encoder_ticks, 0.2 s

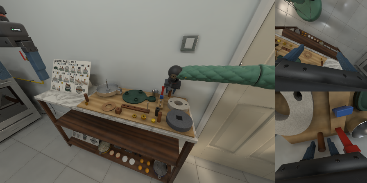R joints 107 47 -107 110 -103 77 -101, 809 -219 59, 36 -10 -93, 25 97 0, 40. L joints 156 75 -108 135 136 -110 66, 376 346 354, 0 0 -100, 0 100 0, 110. Torso joints 444. Camera 149 7 447, 86 5 -51, 6 -100 0
3266,2583,832,3299,880,2926,901,40,3822,2896,823,3579,3590,801,2794,110,444

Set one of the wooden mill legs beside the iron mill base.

3266,2583,832,3299,880,2925,901,1,3822,2896,823,3579,3590,801,2794,110,444
